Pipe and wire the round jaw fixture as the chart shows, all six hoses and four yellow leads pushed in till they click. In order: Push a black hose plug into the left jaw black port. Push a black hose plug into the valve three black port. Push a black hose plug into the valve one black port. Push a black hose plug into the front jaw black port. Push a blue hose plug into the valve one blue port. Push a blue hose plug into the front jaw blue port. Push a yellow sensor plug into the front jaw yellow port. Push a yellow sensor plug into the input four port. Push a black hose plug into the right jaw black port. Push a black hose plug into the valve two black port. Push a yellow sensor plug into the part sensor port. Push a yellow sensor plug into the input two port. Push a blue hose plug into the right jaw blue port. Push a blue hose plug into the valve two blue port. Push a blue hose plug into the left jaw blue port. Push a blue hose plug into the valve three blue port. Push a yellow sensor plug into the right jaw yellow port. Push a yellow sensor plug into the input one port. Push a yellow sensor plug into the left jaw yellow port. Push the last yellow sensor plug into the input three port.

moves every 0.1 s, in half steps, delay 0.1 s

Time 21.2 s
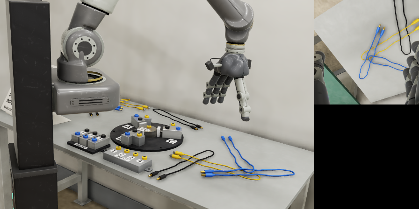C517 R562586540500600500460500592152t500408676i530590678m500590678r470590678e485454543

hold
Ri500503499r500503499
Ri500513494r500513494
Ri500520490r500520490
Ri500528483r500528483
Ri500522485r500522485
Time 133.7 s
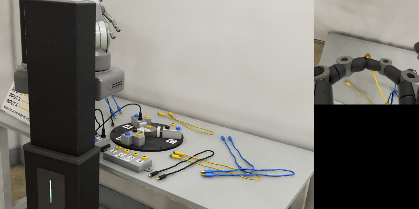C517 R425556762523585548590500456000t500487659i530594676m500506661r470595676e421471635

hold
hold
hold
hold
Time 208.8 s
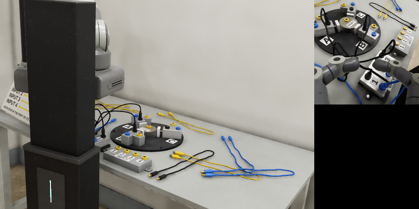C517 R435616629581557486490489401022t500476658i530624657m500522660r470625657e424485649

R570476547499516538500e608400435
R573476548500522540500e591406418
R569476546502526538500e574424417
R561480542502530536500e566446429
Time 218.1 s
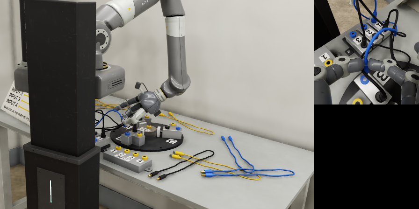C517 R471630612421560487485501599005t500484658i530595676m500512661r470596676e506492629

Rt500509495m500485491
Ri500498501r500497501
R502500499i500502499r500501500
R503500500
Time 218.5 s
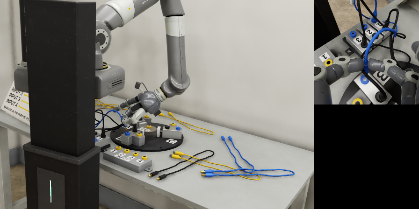C517 R471630612421560487485501599005t500484658i530591678m500512661r470592677e506492629

hold
hold
R508504501496500514500
R515508502494500524500
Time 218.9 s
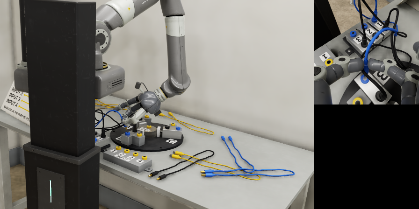C517 R471630612420559487485501599005t500484658i530593677m500512661r470593677e508495629

R515510502495500518500t500511494i500501500m500482489r500501499
R507508502t500512493m500480487
R498508501t500509495i500499500m500484491r500499500
R497510500i500499500m500485491r500500501
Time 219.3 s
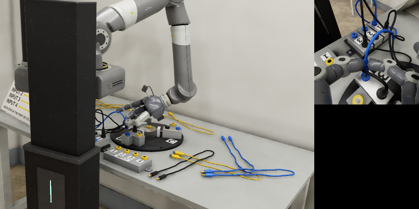C517 R473632612415550485484503599005t500484658i530594677m500512661r470594676e511501630

R499510498
R497510500i500501500
R498508501
R503506500i500501500r500500499
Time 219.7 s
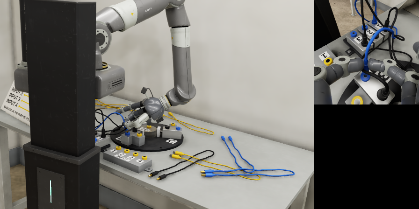C517 R473634612415550485484503599005t500484658i530594677m500512661r470595677e512503630

R507506499t500511494m500482489
R511506501t500512493m500480488e501508502
R514506501t500514492m500477486e501508502
R514506501t500516490m500475483e503508500
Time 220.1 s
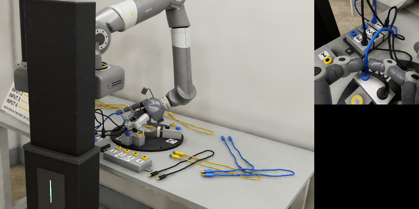C517 R474634612415550485484503599005t500484658i530594677m500512661r470595676e512504630

R513508502t500517489m500472481e504510502
R513510502t500518488m500471479e506510500
R510510502e506510500
R506512500502500499500e504510502
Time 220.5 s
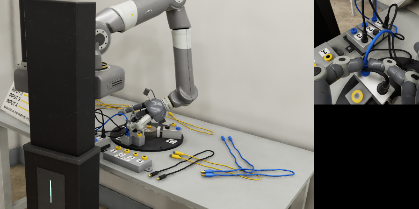C517 R476635613414549485484503599005t500484658i530594677m500512661r470595676e513505630

R506516500
R506518500
hold
R506512500
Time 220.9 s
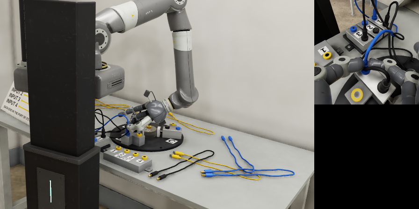C517 R476637613414549485485502599005t500484658i530594677m500512661r470595676e514507630

hold
hold
R506506500t500516490i500503498m500474482r500503499
R504502502t500507495i500515492m500487490r500514493
Rt500497498i500522487m500503497r500518490
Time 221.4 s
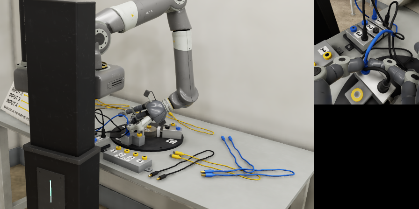C517 R476637613414550485484502599005t500484658i530598674m500512661r470599674e513506630

Rt500493500i500525483m500510499r500522486
Rt500492500i500518487m500511500r500522484
Rt500492501r500518485
Rt500497500m500503500r500514487
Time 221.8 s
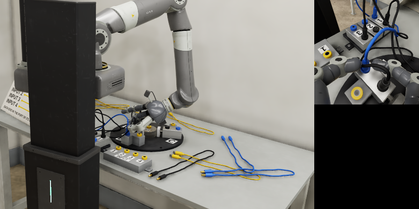C517 R476637613415550485484502599022t500477658i530624657m500522660r470624657e513506630

hold
Rt500501500m500499500r500508492
Rr500504496
Rr500501499
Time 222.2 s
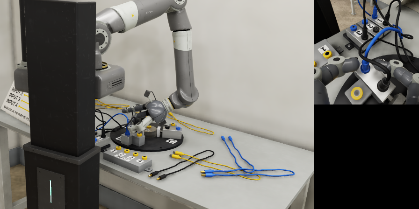C517 R476637613415550485484502599023t500476658i530625657m500522660r470631651e513506630

Rt500499500m500501500r500499500
R501492502t500494500m500506500r500498501
R500482506r500498501
R498466513r500500501
R496452517t500501500m500499500r500501500
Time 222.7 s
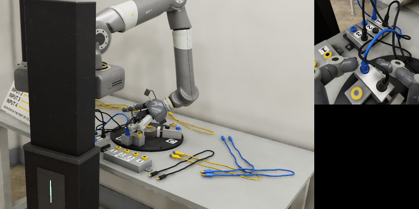C517 R476634614415550485484502599032t500472658i530625657m500527660r470625655e512502630

R500436518500502500500t500504499m500497499r500499501
R504420517500506497500t500508498i500497502m500491497r500494506e464428481
R517428520499520493500t500503500i500499500m500497499r500499501e465426472
R534452526498536483500t500505499i500497502m500492497r500496504
